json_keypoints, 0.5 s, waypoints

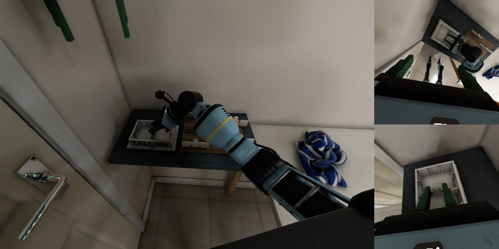R 631 21 59, 21 71 -67, 96 -28 1, 29. L 592 90 413, 0 0 -100, 0 -100 0, 110. Base. Camera 174 -18 498, 70 -16 -70, -23 -97 0
{"right": {"points": [605.1, -64.3, 138.6, 607.4, 28.3, 58.5, 654.3, 14.5, 58.8]}, "left": {"points": [591.8, 89.8, 533.2, 591.6, 24.7, 413.2, 591.6, 154.7, 413.2]}, "base": [0.0, 0.0, 0.000]}

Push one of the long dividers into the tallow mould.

{"right": {"points": [600.3, -76.6, 162.5, 602.6, 16.0, 82.4, 649.5, 2.2, 82.7]}, "left": {"points": [591.4, 89.6, 533.6, 591.4, 24.5, 413.6, 591.3, 154.5, 413.5]}, "base": [-0.1, 0.1, 0.000]}
